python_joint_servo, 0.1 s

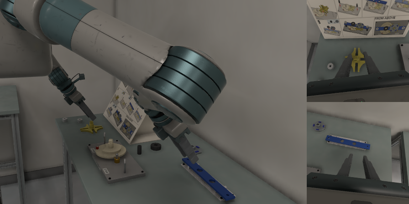R joints 60 63 -101 136 16 -70 -92, 494 -288 166, 57 3 -82, 6 -100 0, 38. L joints 13 75 -79 136 -13 -66 -79, 348 391 78, 57 9 -82, 15 -99 0, 42. Torso joints 933. Base. Camera 26 -990 592, 41 86 -30, 91 -42 4
right.servo_j([1.055, 1.103, -1.770, 2.379, 0.275, -1.223, -1.613])
right.gripper.move(0.038)
left.servo_j([0.232, 1.310, -1.383, 2.371, -0.223, -1.147, -1.382])
left.gripper.move(0.042)
torso.move(0.933)
base.move(0.000, 0.000, 0.000)

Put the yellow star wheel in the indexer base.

left.servo_j([0.226, 1.325, -1.378, 2.351, -0.222, -1.124, -1.355])
